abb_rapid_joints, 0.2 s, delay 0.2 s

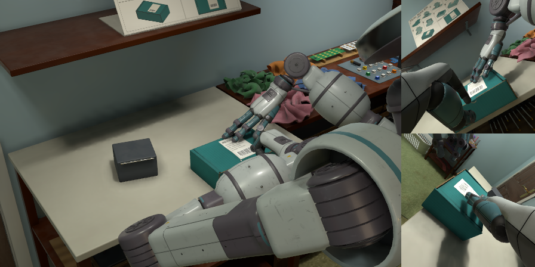R joints 65 30 -19 94 74 -91 -66, 758 -191 852, 23 6 -97, -3 100 6, 35, tips 73 128 92, 37 177 120, 5 189 126. L joints 82 27 -83 137 -11 -108 80, 566 -49 899, 48 0 -88, -88 0 -48, 7, tips 21 -39 153, 24 -77 154, 9 -54 93. Torso joints 402. Base. Camera -320 765 1732, 71 -48 -52, -57 -82 -2
T_ROB_R: MoveAbsJ [65.3,30.2,-18.7,94.3,73.9,-90.5,-66.5], vmax, fine, tool0;
T_ROB_R: g_MoveTo 34.6;
T_ROB_R: Set_thumb [73.2,127.9,91.6];
T_ROB_R: Set_index [37.2,177.0,119.6];
T_ROB_R: Set_middle [5.4,188.8,126.3];
T_ROB_L: MoveAbsJ [81.9,27.0,-83.1,137.0,-10.7,-108.4,80.3], vmax, fine, tool0;
T_ROB_L: g_MoveTo 6.6;
T_ROB_L: Set_thumb [21.3,-38.7,153.0];
T_ROB_L: Set_index [23.7,-77.4,154.4];
T_ROB_L: Set_middle [8.9,-54.1,93.1];
Set_torso [401.9];
Set_base [0.0,0.0,0.0];

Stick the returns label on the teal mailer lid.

T_ROB_R: MoveAbsJ [65.9,30.4,-20.6,94.5,70.5,-90.7,-65.0], vmax, fine, tool0;
T_ROB_R: g_MoveTo 20.2;
T_ROB_R: Set_thumb [73.1,127.6,91.3];
T_ROB_R: Set_index [34.1,165.3,131.3];
T_ROB_R: Set_middle [6.9,184.5,131.1];
T_ROB_L: MoveAbsJ [79.6,28.9,-84.7,133.0,-11.2,-102.9,82.5], vmax, fine, tool0;
T_ROB_L: Set_thumb [21.5,-38.7,153.0];
T_ROB_L: Set_middle [8.9,-54.1,92.8];
Set_torso [401.1];
Set_base [0.1,-0.1,0.0];
